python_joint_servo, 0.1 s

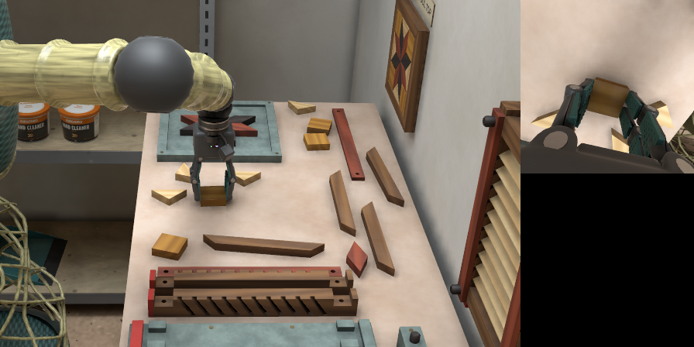R joints 111 41 53 123 92 63 -12, 596 -138 30, 0 0 -100, -100 3 0, 54. Torso joints 583. Base. Camera 407 -1704 1005, 16 85 -51, 99 -16 4
arm.servo_j([1.946, 0.724, 0.922, 2.155, 1.598, 1.091, -0.209])
arm.gripper.move(0.054)
torso.move(0.583)
base.move(0.000, 0.000, 0.000)

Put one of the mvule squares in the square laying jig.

arm.servo_j([1.962, 0.727, 0.929, 2.160, 1.615, 1.101, -0.213])
arm.gripper.move(0.051)
